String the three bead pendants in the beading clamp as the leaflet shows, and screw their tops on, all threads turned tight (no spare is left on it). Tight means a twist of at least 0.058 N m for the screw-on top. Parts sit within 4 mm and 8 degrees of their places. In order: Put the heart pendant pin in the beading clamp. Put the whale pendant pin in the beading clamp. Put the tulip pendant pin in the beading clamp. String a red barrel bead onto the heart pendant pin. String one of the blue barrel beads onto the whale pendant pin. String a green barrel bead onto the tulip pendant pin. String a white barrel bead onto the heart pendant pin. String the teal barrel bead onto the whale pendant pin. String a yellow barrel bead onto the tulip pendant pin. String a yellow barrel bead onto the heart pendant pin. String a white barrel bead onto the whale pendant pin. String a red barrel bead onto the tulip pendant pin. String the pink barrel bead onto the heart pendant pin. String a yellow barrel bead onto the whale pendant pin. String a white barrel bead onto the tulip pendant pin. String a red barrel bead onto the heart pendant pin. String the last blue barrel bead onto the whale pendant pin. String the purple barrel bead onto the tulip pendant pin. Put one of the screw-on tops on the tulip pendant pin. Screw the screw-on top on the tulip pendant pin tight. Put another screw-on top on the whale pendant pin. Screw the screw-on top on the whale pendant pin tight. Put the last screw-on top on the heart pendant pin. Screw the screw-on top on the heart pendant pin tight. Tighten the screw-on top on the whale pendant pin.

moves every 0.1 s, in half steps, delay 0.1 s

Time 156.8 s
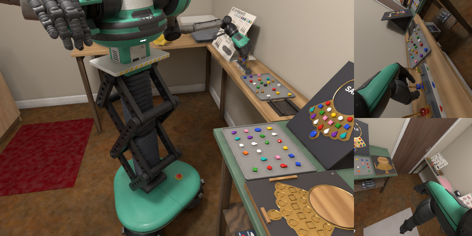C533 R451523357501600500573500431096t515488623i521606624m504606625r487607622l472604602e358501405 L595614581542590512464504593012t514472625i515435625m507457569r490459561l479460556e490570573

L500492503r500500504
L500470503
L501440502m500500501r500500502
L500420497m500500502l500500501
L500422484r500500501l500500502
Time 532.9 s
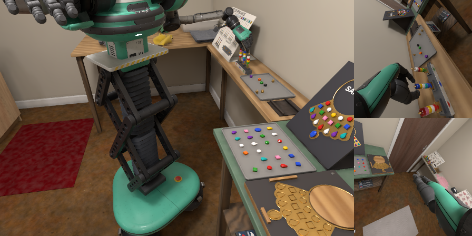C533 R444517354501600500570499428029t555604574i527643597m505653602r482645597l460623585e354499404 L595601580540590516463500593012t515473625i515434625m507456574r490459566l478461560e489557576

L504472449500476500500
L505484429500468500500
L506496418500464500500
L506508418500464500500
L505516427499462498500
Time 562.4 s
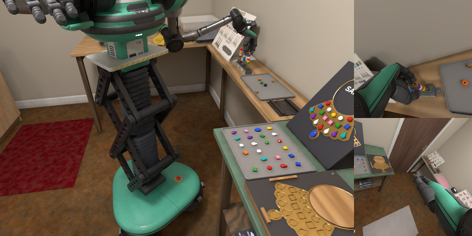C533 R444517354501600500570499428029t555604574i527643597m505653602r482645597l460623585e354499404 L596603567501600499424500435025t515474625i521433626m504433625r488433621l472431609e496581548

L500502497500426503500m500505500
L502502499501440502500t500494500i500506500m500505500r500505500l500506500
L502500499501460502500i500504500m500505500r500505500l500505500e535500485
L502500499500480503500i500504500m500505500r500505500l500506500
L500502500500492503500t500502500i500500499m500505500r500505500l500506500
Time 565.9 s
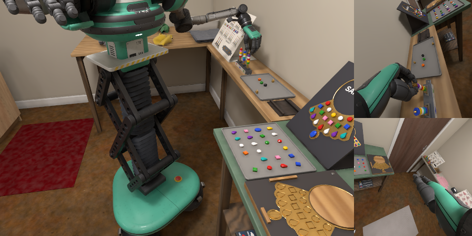C533 R444517354501600500570499428029t555604574i527643597m505653602r482645597l460623585e354499404 L597603566500600500458501591004t515463624i521440625m504448624r488449622l472447610e511558574

L502498499500566500500
L502498499498554501500
L500498500500538500500t501493498i500507498
L500498500500520500500t500498499i500502499
Lt500501500i500499500m500499500r500499500l500499500
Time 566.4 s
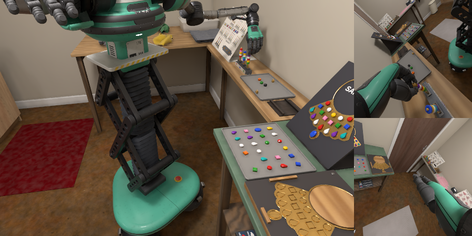C533 R444517354501600500570500428029t555604574i527643597m505653602r482645597l460623585e354499404 L597603566501600499506501600004t515463624i521440626m504448624r488449622l472447610e522552574

Lt500501500i500499500m500498500r500498500l500498500
L500500500500496500500t500502500i500498500m500497500r500497500l500497500
L498500501500484500500t500502500i500498500m500497500r500497500l500497500
L498500501500468500500t500506500i500495500m500492501r500493500l500494500
L500500503500448500500t500507500i500494500m500489501r500487500l500491500
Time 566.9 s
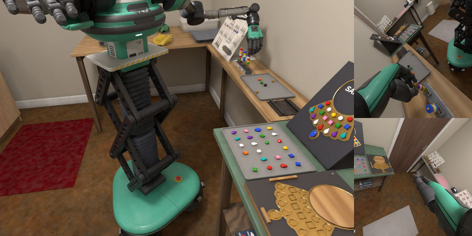C533 R444517354501600500570500428029t555604574i527643597m505653602r482645597l460623585e354499404 L597603566500600499499501600010t514466624i521437626m504445624r488446622l472444610e519554574

L500500503500432500500i500497500r500488500l499489500
L498500504500424500500m500494501l500491500
L497498503501422502500
L497498503500424500500t501501501e431524491
L498500501502424499500
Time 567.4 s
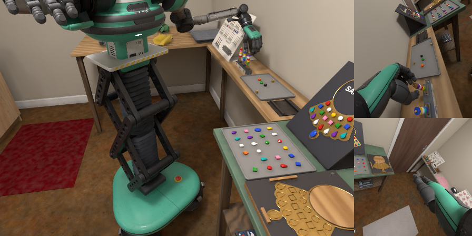C533 R444517354501600500570499428029t555604574i527643597m505653602r482645597l460623585e354499404 L597603567500600499438500578024t514472624i521433626m504433625r488433622l472431610e502562572

L497500500500424500500
L499500498500424500500
L499500498500422500500
L499500498500422500500
L497500497500424500500
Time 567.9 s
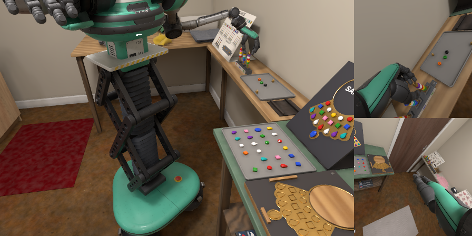C533 R444517354501600500570499428029t555604574i527643597m505653602r482645597l460623585e354499404 L596603567500600499401500517025t515473625i521433626m504433625r488433622l472431610e490568566

L500500497501424502500
L500502497501424502500
L500500497501422502500
L500500497501422502500
L500502497500422503500t500495500i500504500m500503500r500503500l500504500
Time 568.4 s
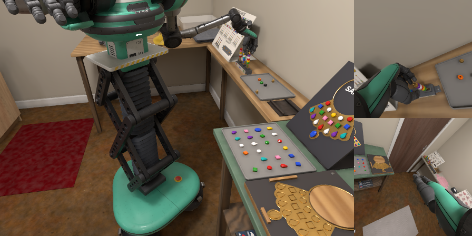C533 R444517354501600500570499428029t555604574i527643597m505653602r482645597l460623585e354499404 L596603567500600499415500447025t515473625i521433626m504433625r488433622l472431610e493578553

L500502497500424503500t500493500i500506500m500505500r500505500l500506500
L500500497503426503500i500506500m500505500
L499500498503442503500t500494500i500506500m500505500r500505500l500506500
L500502497500460503500t500494500i500506500m500505500r500505500l500506500
L500502497500478503500t500494500i500506500m500505500r500505500l500506500
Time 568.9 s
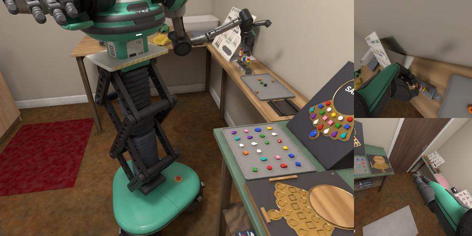C533 R444517354501600500570499428029t555604574i527643597m505653602r482645597l460623585e354499404 L596603567500600499463500407011t515466625i521440626m504439626r488439622l472438610e505582543

L500502500500492503500t500499499i499501499m500506500r500505500l500506500
Lm500506500r500505500l500506500
Lm500506500r500505500
Lt501492498i500505499m500499499r500505500
Lt501487497i500508498m500499498
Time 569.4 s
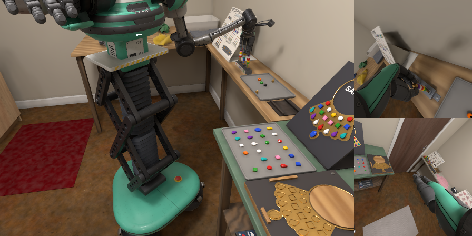C533 R444517354501600500570499428029t555604574i527643597m505653602r482645597l460623585e354499404 L596603567499600499469499405007t514466625i521440626m504448626r488446622l472447610e507582542

L500500500500502500500
L498500501500512500500t501491498
L498500501500528500500t502491498i499509498
L501500502500546500500m500501500e461492531
L500500503500562500500t502490497
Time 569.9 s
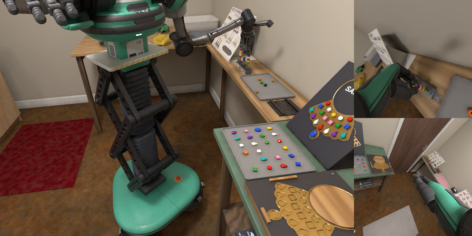C533 R444517354501600500570500428029t555604574i527643597m505653602r482645597l460623585e354499404 L596603567499600499455499411005t514463625i521440626m504446624r488449622l472448610e502581546

L500500503499570498500t502488496i499510496
L500502503499570498500t502487496i499511496
L500502503499570498500
L501500502499570498500
L501500502499570498500i500510497
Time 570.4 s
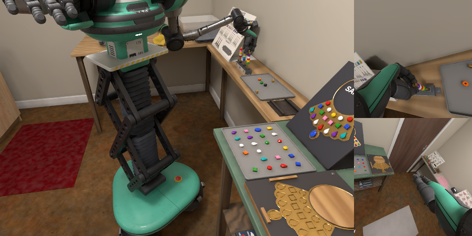C533 R444517354501600500570500428029t555604574i527643597m505653602r482645597l460623585e354499404 L596603567499600500410499456005t514462625i521440626m504446624r488449622l472448610e491575557

L501500502499570498500
L501500502500570500500
L501500502500570500500i499512496m500501499
L501500502497572500500
L501500502497572500500
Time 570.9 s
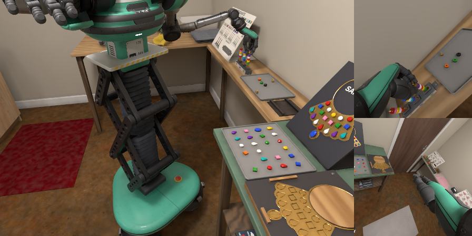C533 R444517354501600500570500428029t555604574i527643597m505653602r482645597l460623585e354499404 L596603567499600501402499520004t514462625i522440626m504446624r488449622l472448610e491566569

L503500500499570498500
L503500500499570498500
L503500500500570500500
L502500499500570500500
L502500499500570500500
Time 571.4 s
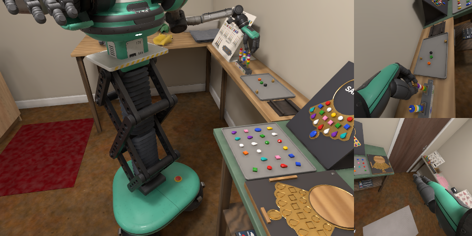C533 R444517354501600500570499428029t555604574i527643597m505653602r482645597l460623585e354499404 L597603567500600500435500576004t514462625i522440626m504446624r488449622l472448610e503559574

L502500499500570500500
L502500499500570500500
L502500499500568500500
L502500499500554500500t504488496m500501500
L502500499500536500500t503491497i499509497
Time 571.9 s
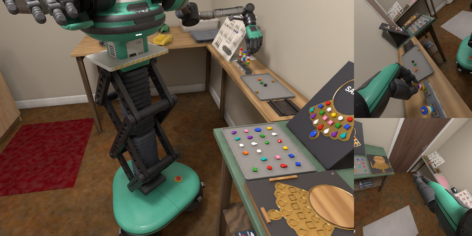C533 R444517354501600500570499428029t555604574i527643597m505653602r482645597l460623585e354499404 L597602566501600499494501600004t514462625i522440626m504446624r488449622l472448610e519552575

L500498500501520502500t501497499i500503499m500501500
Lt499500500i500499500m500499500r500499500l500499500
L500500500500500500500t499501500i500499500m500498500r500498500l500498500
L500500500500496500500t499502500i500498500m500497500r500497500l500497500
L501500502500484500500t500502500i500498500m500497500r500497500l500497500
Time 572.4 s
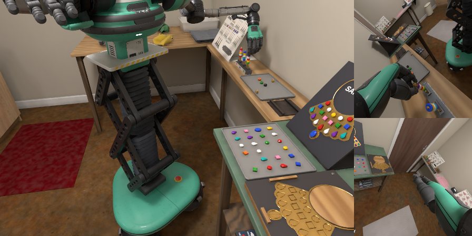C533 R444517354501600500570499428029t555604574i527643597m505653602r482645597l460623585e354499404 L597602566501600499506501600007t514464625i522438627m504446624r488448622l472446610e522550575

L500500503500468500500t500506499i500495499m500494500r500493500l501494500
L498500501500448500500t501509500i499494499m500490501r500487500l500489500
L498500501500432500500i499497499m500491501r500489500l500491500
L497500503500424500500t501505500r500492500l501493500
L497500503500422500500l500495500
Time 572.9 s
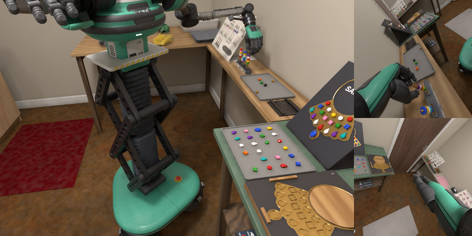C533 R444517354501600500570500428029t555604574i527643597m505653602r482645597l460623585e354499404 L597603567500600500463500593024t514473625i521432626m504435625r488435622l472435610e508557574

L497500500500424500500i500501500
L497500500500424500500m500499500e435522490
L497500500500424500500
L497500500500424500500
L499500498502422499500
